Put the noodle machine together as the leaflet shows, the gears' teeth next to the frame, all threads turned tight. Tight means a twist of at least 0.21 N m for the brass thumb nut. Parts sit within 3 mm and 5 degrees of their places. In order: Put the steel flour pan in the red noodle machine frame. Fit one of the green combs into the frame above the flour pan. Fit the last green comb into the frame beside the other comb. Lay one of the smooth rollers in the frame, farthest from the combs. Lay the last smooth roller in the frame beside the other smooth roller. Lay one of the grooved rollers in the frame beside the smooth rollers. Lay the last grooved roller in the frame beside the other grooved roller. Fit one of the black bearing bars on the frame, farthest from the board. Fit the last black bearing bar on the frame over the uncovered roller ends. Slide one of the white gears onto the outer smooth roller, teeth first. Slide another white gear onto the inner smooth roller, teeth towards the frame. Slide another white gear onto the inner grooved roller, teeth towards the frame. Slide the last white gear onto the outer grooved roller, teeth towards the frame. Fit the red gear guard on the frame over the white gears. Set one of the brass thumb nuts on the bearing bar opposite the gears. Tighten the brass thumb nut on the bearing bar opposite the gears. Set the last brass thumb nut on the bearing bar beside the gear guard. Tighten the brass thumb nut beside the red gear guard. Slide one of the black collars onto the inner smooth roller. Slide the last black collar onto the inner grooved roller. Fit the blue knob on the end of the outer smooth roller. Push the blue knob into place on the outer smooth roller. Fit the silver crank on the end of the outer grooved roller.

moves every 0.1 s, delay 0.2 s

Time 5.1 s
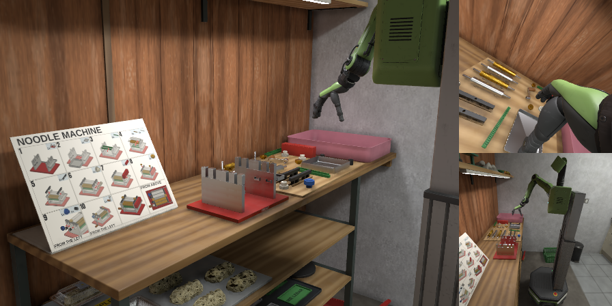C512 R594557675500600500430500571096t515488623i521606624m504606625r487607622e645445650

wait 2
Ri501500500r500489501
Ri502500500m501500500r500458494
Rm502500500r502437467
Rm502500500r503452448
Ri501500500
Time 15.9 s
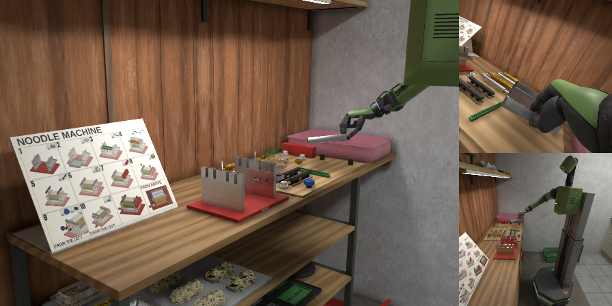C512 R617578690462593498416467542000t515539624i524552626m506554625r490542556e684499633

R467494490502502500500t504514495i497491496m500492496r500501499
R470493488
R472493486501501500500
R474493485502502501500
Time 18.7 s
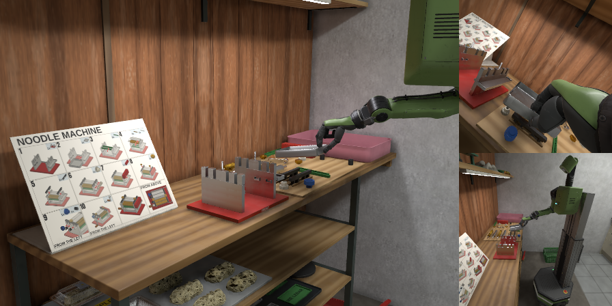C512 R580577625465593513418463544000t516539624i524553626m507553625r490543555e690532603

B500500475
R500499500 B500500468
B500500462
B500500455
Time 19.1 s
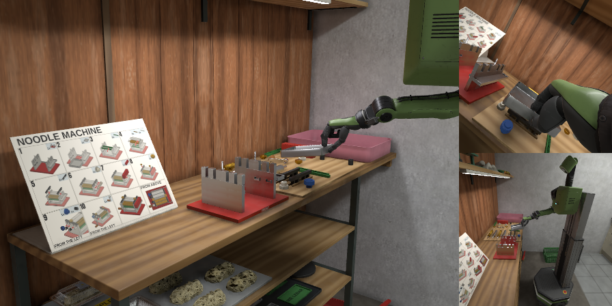C512 R586578628466593515420463548000t516539624i524553626m507553625r490543555e694532601

B500500449
B500500444
B500500439
B500500434
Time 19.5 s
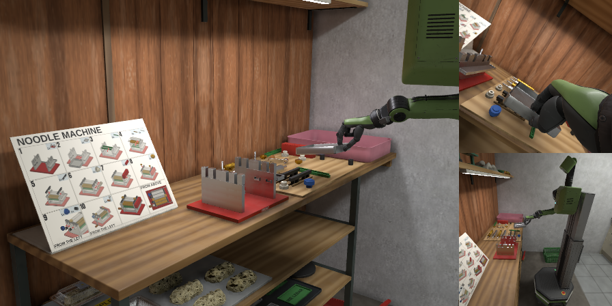C512 R599578633468593519426463557000t516539624i524553626m507553625r490543555e704532593

B500500429
R500499500 B500500425
B500500422
B500500419
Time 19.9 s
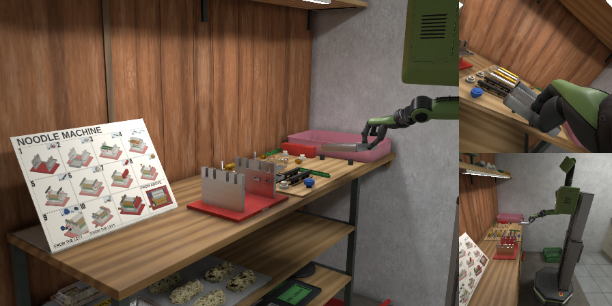C512 R626578639473593525440463571000t516539624i524553626m507553625r490543555e718532579

B500500417
B500500415
B500500413
B500500412
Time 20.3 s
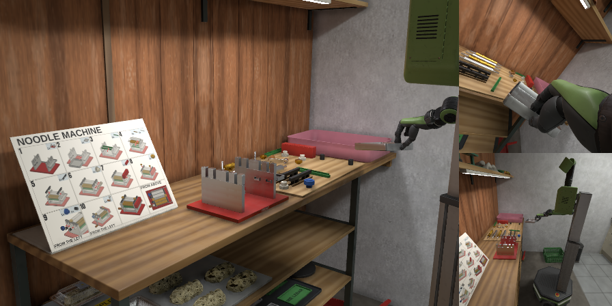C512 R655577638480593531459463584000t516539624i524553626m507553625r490543555e730531559

B500500413
B500500414
B500500415
Rm498492495 B500500417
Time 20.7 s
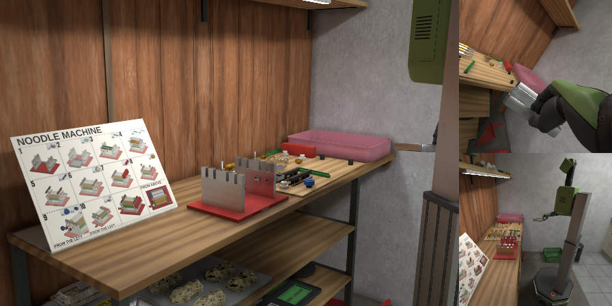C512 R685577630488593535482463591000t516539624i524553626m507553625r490543555e738531534

B500500420
B500500422
B500500426
Rt502514495m500493496 B500500430
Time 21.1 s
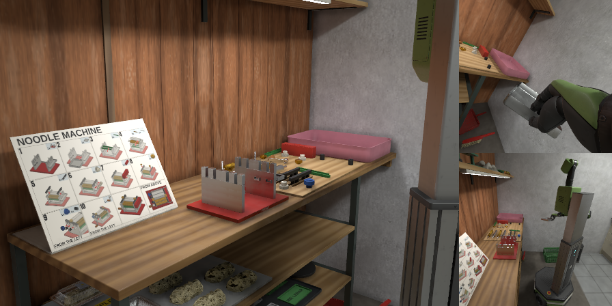C512 R708577617496593537501463593000t515539624i524553626m505553625r490543555e739531509

B500500435
B500500439
B500500446
B500500452
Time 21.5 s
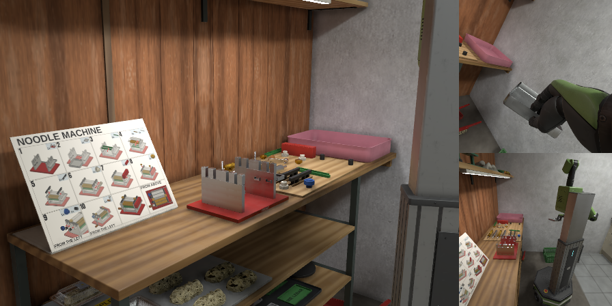C512 R729577598505593537523463590000t515539624i524553626m505553625r490543555e735531489

B500500457
B500500464
B500500471
B500500478
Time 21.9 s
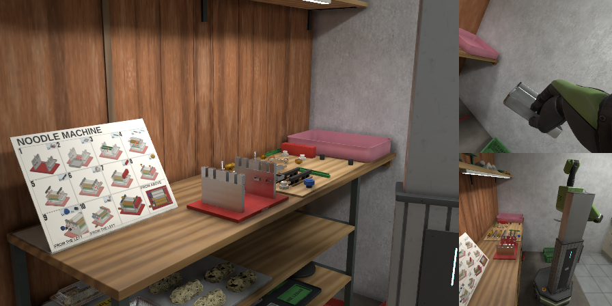C512 R740577585510593536535463586000t515539624i524553626m505553625r490543555e729531475

R499500502 B500500484
B500500492
B497500497
R500499501 B490500500
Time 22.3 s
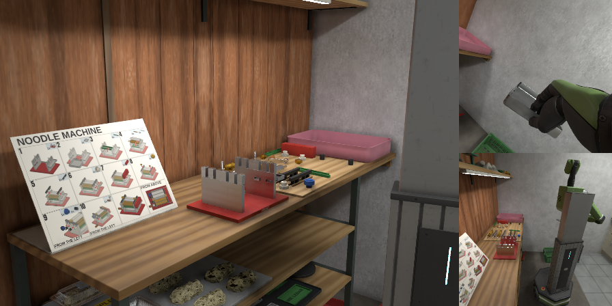C512 R743578579512593535540463584000t515539624i524553626m505553625r490543555e726532468

B479500501
B468500501
B457500501
B448500501
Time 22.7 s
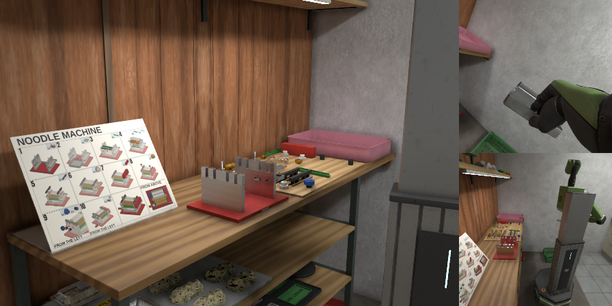C512 R741578574512593535541464584000t515539624i524553626m505553625r490543555e724532464

B442500501
B437500501
Rt501513495m500493497 B433500500
B431500500
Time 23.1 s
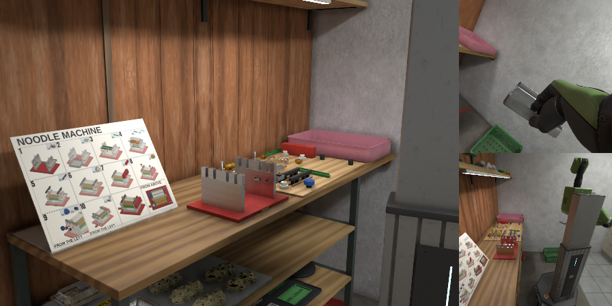C512 R732578553512593535540463584000t515539624i524553626m505553625r490543555e715532446

B432500501
B435500501
B439500501
B445500500
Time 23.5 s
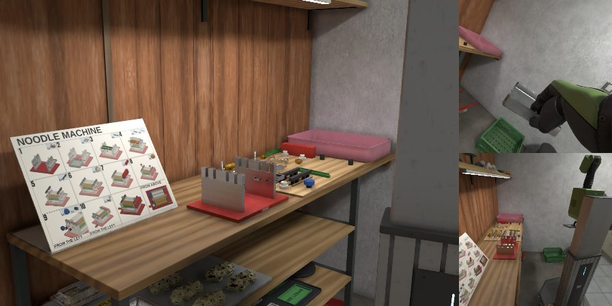C512 R720577527512593535540463584000t515539623i524553626m505554626r490543555e704532420

B454500500
B463500500
B473500501
B484500501
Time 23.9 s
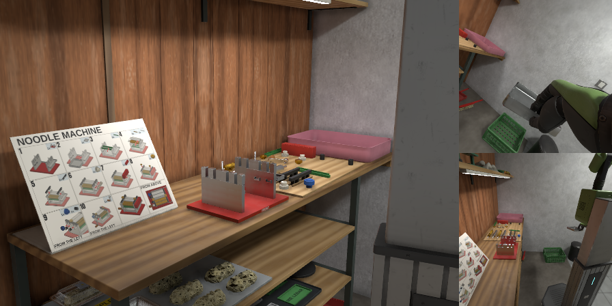C512 R711577507512593535540463584000t515539624i524553626m505554626r490543555e694532398

hold
B500500505
B501500512
B501500521
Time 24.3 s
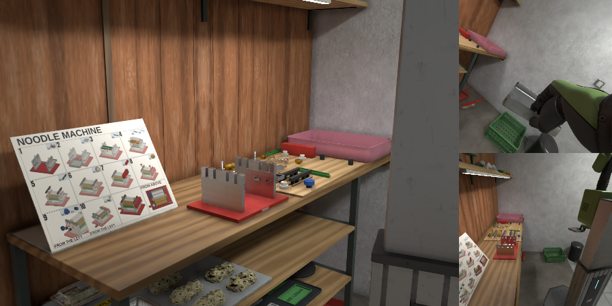C512 R708577502512593535540463584000t515539624i524553626m505554626r490543555e691532391

B500500528
B500500535
R499499501m500492495 B500500541
B500500548
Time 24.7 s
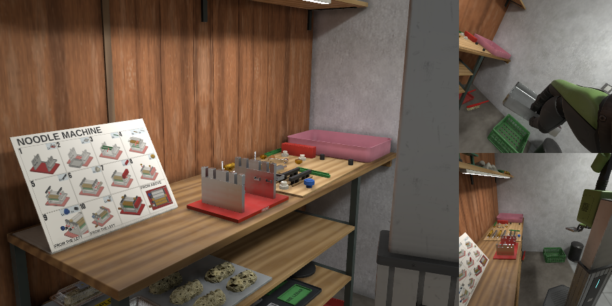C512 R704577509510593536534463586000t515539624i524553626m505554626r490543555e694532396

R499500502 B500500554
B500500560
B500500565
B500500569
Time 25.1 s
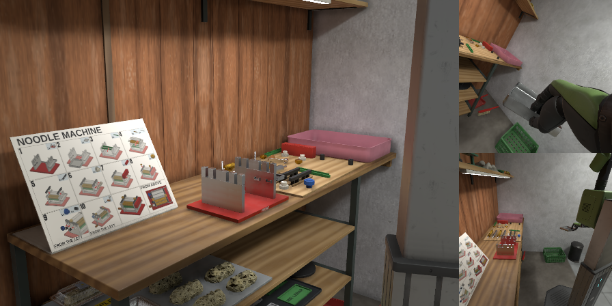C512 R695577521505593537523463590000t515539624i524553626m506553625r490543555e699532409

B500500574
B500500578
B500500581
B500500583
